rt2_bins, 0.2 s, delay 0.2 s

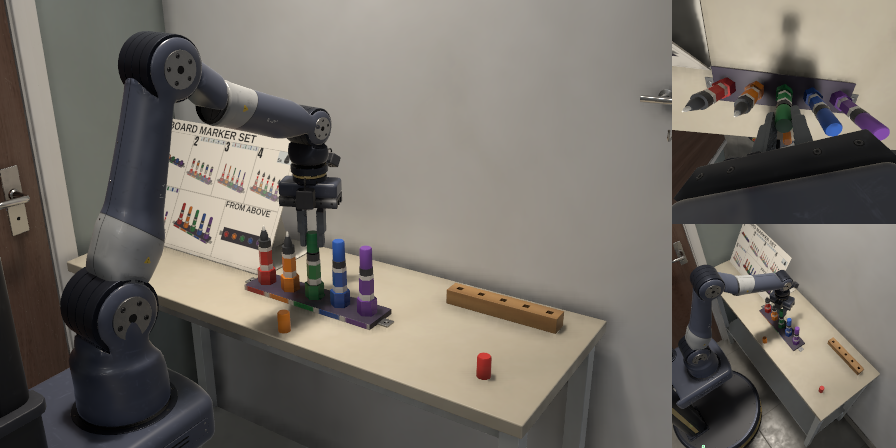R 498 -45 132, 0 0 -100, 39 -92 0, 22. Base. Camera -559 -887 693, 75 55 -37, 59 -81 -3

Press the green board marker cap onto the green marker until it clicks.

0 128 128 127 128 128 128 254 128 128 128
